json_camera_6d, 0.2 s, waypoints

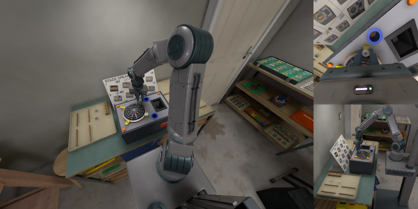R -117 -34 741, -1 63 77, 99 13 -9, 23. Base. Camera 1599, 0 -64 -77
{"arm": {"position": [-0.117, -0.034, 0.741], "rotation": [0.157, -0.763, 0.627, 0.988, 0.126, -0.094], "gripper": 0.023}, "base": [0.000, 0.000, 0.000]}

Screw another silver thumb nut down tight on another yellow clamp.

{"arm": {"position": [-0.118, -0.033, 0.741], "rotation": [0.623, -0.605, 0.496, 0.782, 0.485, -0.392], "gripper": 0.018}, "base": [0.000, 0.000, 0.000]}
